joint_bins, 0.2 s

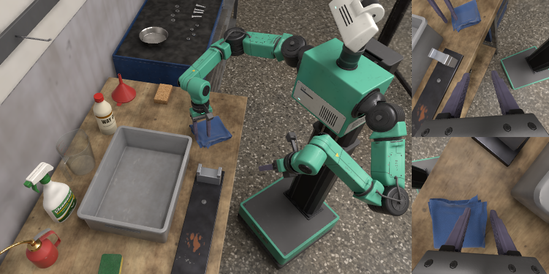R joints 58 69 -67 91 -92 77 -57, 439 -262 56, 4 17 -98, 97 -25 0, 40. L joints 30 45 -27 136 84 -92 139, 376 54 162, 1 -56 -83, -95 25 -18, 46. Torso joints 840. Camera 933 463 1116, -37 -52 -77, -83 56 2

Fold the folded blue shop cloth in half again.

135 103 122 105 119 149 121 60 128 128 128 129 128 128 129 146 128
